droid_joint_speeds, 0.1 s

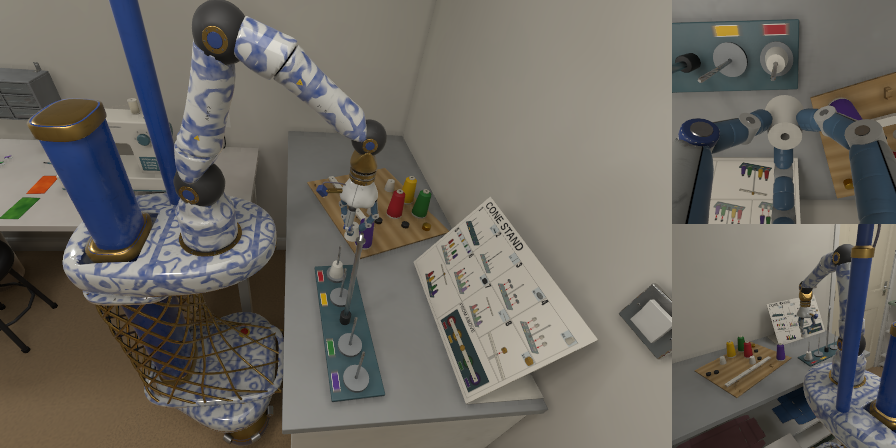R joints 16 11 10 117 -2 53 -67, 434 -46 1043, 0 1 -100, 48 88 1, 24, tips 0 -20 146, 18 10 146, -17 10 146. Torso joints 578. Base. Camera 274 -671 1603, 13 74 -66, 99 -10 9

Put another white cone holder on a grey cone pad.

[0.38, 0.02, -0.22, -0.04, 0.06, 0.05, -0.57, 0.93, 0.000, 0.000, 0.000, 0.000, 0.000, 0.000, 0.000, 0.000, 0.000, 0.000, 0.000, 0.000, 0.00]
